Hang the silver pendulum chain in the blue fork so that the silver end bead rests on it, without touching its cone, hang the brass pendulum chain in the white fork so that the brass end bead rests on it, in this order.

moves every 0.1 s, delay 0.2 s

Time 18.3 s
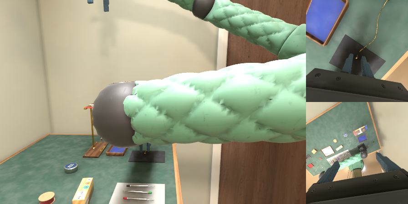C511 R446446458500600500526500596110e562436485 L488601462497599510596500529024e489521331

hold
hold
hold
hold
hold
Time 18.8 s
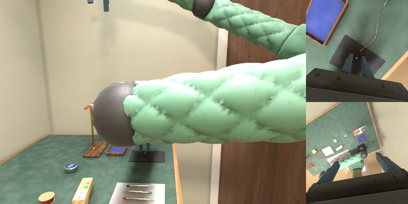C511 R446446458500600500526500596110e562436485 L488601462497599510596500529024e489521331

hold
hold
hold
hold
hold
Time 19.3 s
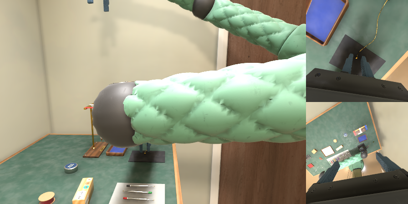C511 R446446458500600500526500596110e562436485 L488601462497599510596500529024e489521331

hold
hold
hold
hold
hold
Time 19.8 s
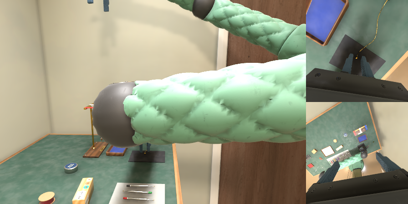C511 R446446458500600500526500596110e562436485 L488601462497599510596500529024e489521331

hold
hold
hold
hold
hold
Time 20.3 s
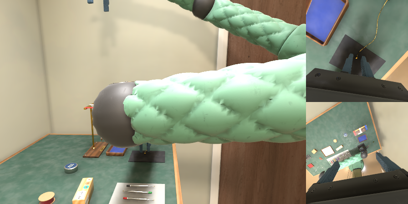C511 R446446458500600500526500596110e562436485 L488601462497599510596500529024e489521331

hold
hold
hold
hold
hold
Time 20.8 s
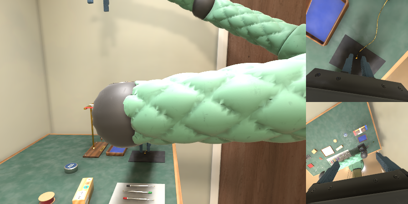C511 R446446458500600500526500596110e562436485 L488601462497599510596500529024e489521331

hold
hold
hold
hold
hold
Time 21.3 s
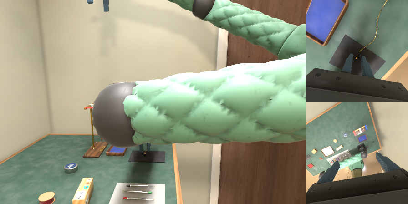C511 R446446458500600500526500596110e562436485 L488601462497599510596500529024e489521331

hold
hold
hold
hold
hold
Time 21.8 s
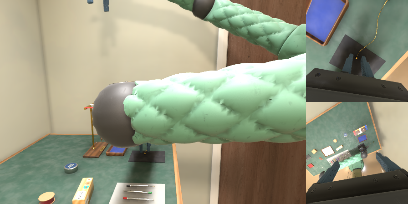C511 R446446458500600500526500596110e562436485 L488601462497599510596500529024e489521331

hold
hold
hold
hold
hold
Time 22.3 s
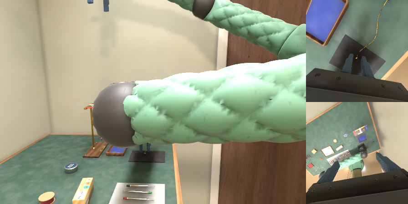C511 R446446458500600500526500596110e562436485 L488601462497599510596500529024e489521331

L501500499
L501503499
L501505499
L501505499
L501504499
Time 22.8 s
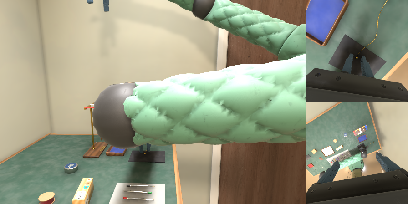C511 R446446458500600500526500596110e562436485 L488602462497599510596499529024e489522331

L501504498
L501504498
L501503499
L501498499
hold
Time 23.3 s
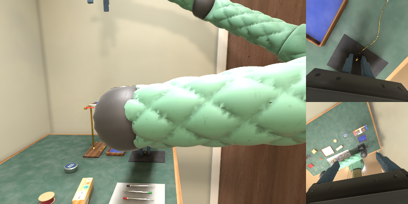C511 R446446458500600500526500596110e562436485 L488605461497599510596500529024e489523331

hold
hold
hold
hold
R502498498 L501498499500500500476
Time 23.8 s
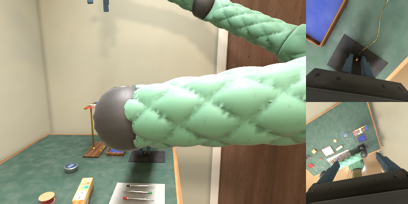C511 R445446458500600500526500596110e561436485 L488605461497599510596500529024e489523332

hold
hold
hold
hold
hold
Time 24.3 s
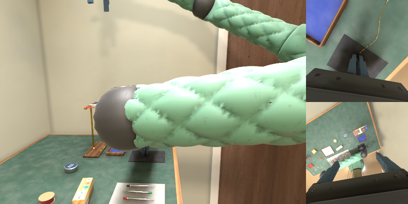C511 R446446458500600500526500596110e562436485 L488605462497599510596500529006e490523332

hold
hold
hold
hold
hold
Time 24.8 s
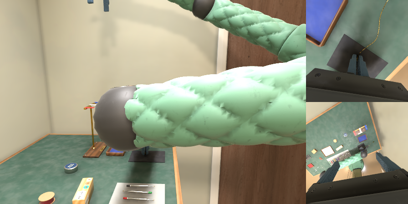C511 R446446458500600500526500596110e562436485 L488605461497599510596500529006e490523332

hold
hold
hold
L501493501500500501500
L500487504
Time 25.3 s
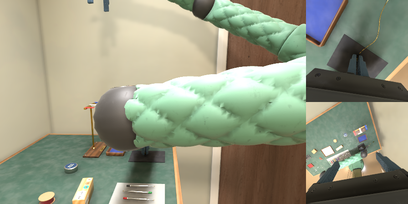C511 R446446458500600500526500596110e562436485 L488605461497599510596500529006e490523332

L500476512
L500468519500499501500
L500461529501497501500
L498459534503495501500
L498458537504493501500
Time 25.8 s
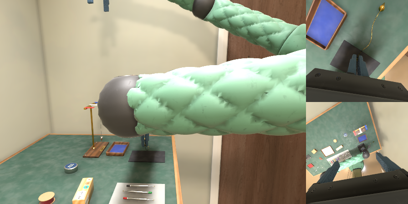C511 R446446458500600500526500596110e562436485 L488595468496599510595501530006e490519336

L498457537504492502500
L499457537505491502500
L498457537505490503500
L498458536505489503500
L499458534505489503500
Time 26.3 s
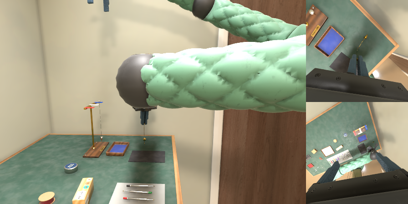C511 R446446458500600500526500596110e562436485 L486574488492598516590500543006e496509351

L498457531505490503500
L496458525505490503500
L493460517505490504500
L489463509505490504500
L483473499504490504500
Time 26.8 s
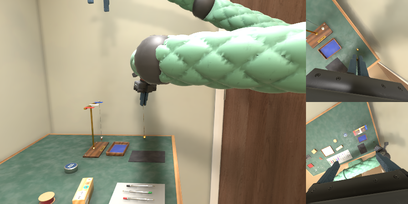C511 R446446458500600500526500596110e561435485 L484553504484596521581500559006e505498365

L477482490504489503500
L471492480504490503500
L465495472503490503500
L460498466502490502500
L456498464501490501500
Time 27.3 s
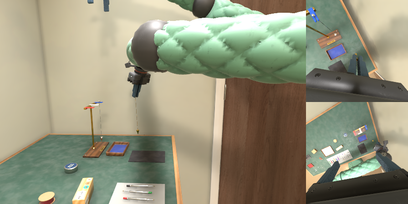C511 R446446458500600500526500596110e561435485 L473543500474593524568501573006e504490362

L454499464500489501500
L458500468500490501500
L461501471500490500500
L467501476500490500500
L474501481500491500500
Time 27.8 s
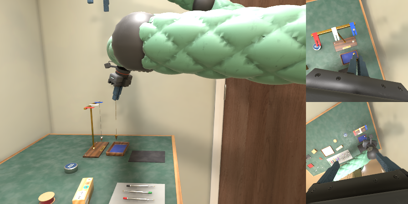C511 R446446458500600500526500596110e562435485 L450544484468593520554501584006e496489349

L479501485500493501500
L486500490500496501500
L491499493500497500500
hold
L500498498
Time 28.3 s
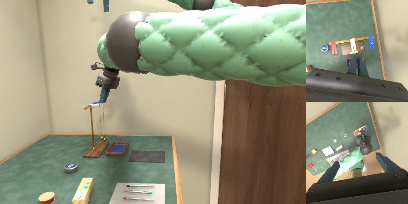C511 R446446458500600500526500596110e562435485 L438545476466593516543501590006e494490345

L501498499
hold
hold
hold
L502498498
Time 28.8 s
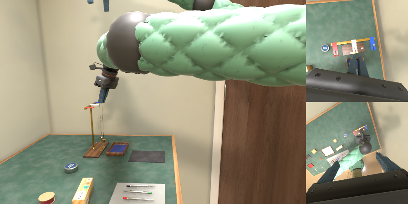C511 R446446458500600500526500596110e562435485 L437545476466593515542501591006e494490345

hold
hold
hold
hold
hold
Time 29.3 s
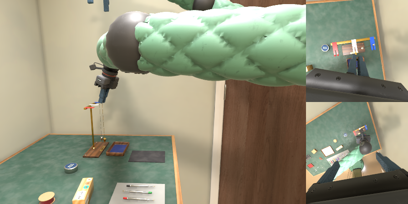C511 R446446458500600500526500596110e562435485 L437545476466593515542501591006e494490345

hold
hold
hold
hold
hold
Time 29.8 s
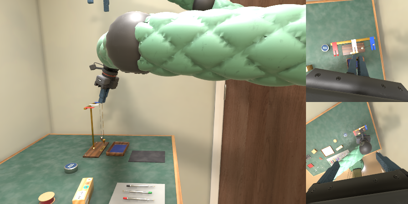C511 R446446458500600500526500596110e562435485 L437545476466593515542501591006e494490345

L499498498
L497499498501501500500
L495500499
L493500499
L493499499
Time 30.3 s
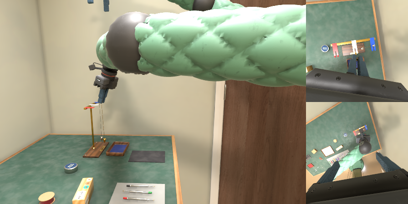C511 R446446458500600500526500596110e562435485 L436546476466593516543500590006e494490345

L493498499
L494498499
L493498499
L493499498
L495500498
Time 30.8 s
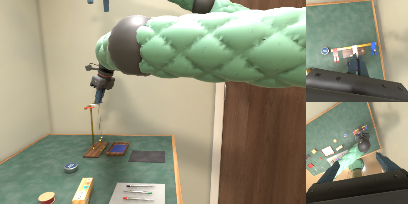C511 R446446458500600500526500596110e562435485 L432546476466593516543500590006e494491347

L497500498
hold
hold
hold
hold
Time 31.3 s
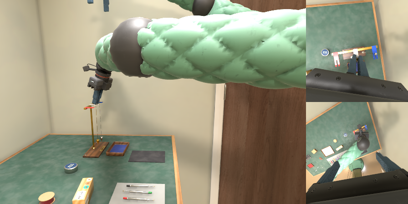C511 R446446458500600500526500596110e562435485 L430547476466593516543500590006e495492348

hold
hold
hold
hold
hold
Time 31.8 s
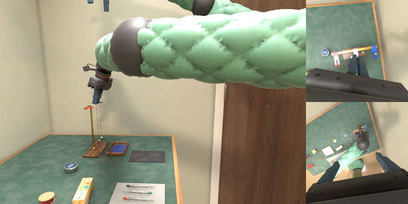C511 R446446458500600500526500596110e562435485 L430547476466593516543500590006e495492348

hold
hold
hold
hold
hold
